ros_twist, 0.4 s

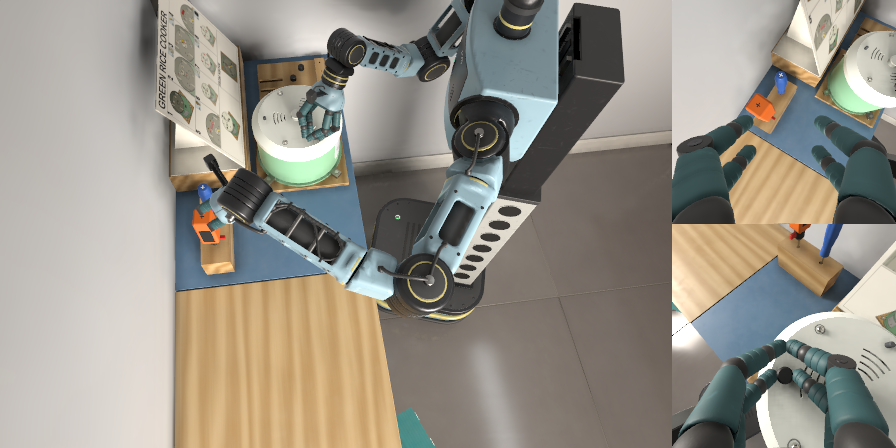R 419 71 974, 25 53 -81, 90 -44 -1, 0, tips 19 -4 131, 19 9 130, -19 17 131, -19 -15 131. L 522 358 1101, 37 -33 -87, -66 -75 0, 63, tips 19 39 131, 19 -40 131, -19 -39 131, -19 40 131. Base. Camera 242 768 1971, 7 -42 -90, -98 -19 2

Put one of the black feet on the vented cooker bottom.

right_twist: {linear: {x: 0.000, y: 0.000, z: 0.000}, angular: {x: 0.00, y: 0.00, z: 0.00}}
right_gripper: {position: 0.027}
right_thumb: {thumb_x: 0.000, thumb_y: -0.051, thumb_z: 0.004}
right_index: {index_x: 0.000, index_y: 0.041, index_z: 0.006}
right_middle: {middle_x: 0.000, middle_y: 0.023, middle_z: 0.003}
right_ring: {ring_x: 0.000, ring_y: -0.032, ring_z: 0.004}
left_twist: {linear: {x: 0.000, y: 0.000, z: 0.000}, angular: {x: 0.00, y: 0.00, z: 0.00}}
left_gripper: {position: 0.062}
left_thumb: {thumb_x: 0.000, thumb_y: 0.000, thumb_z: 0.000}
left_index: {index_x: 0.000, index_y: 0.000, index_z: 0.000}
left_middle: {middle_x: 0.000, middle_y: 0.000, middle_z: 0.000}
left_ring: {ring_x: 0.000, ring_y: 0.000, ring_z: 0.000}
cmd_vel: {linear: {x: 0.000, y: 0.000}, angular: {z: 0.000}}
